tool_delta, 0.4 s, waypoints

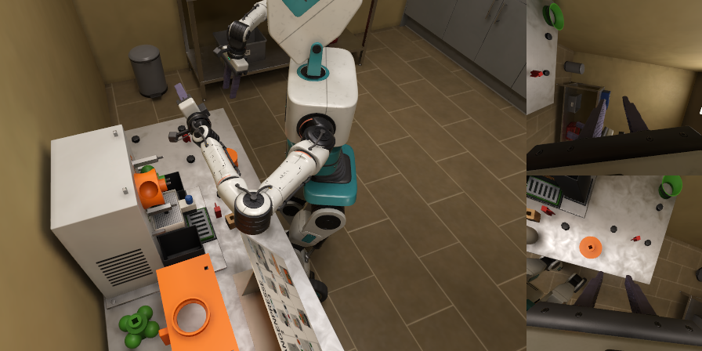R -136 870 1223, -21 98 3, -49 -13 86, 52. L -267 720 996, -41 5 91, -30 -95 -8, 40. Base. Camera 1190, 0 75 66, 100 0 0

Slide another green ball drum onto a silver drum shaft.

R500500500 L563469496524534496500 B500500500
